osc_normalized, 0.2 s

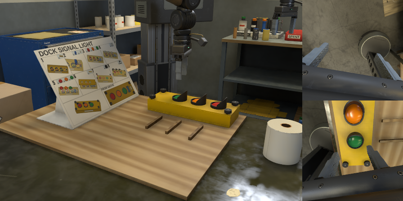R 400 -174 163, 1 0 -100, 67 -74 0, 66. L 321 462 284, 0 0 -100, 0 -100 0, 110. Base. Camera 1330 -778 458, -84 42 -34, 45 89 0

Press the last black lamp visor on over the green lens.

[-0.065, 0.167, 0.159, 0.000, 0.000, 0.000, -0.19, 0.000, 0.000, 0.000, 0.000, 0.000, 0.000, -1.00, 0.000, 0.000, 0.000]
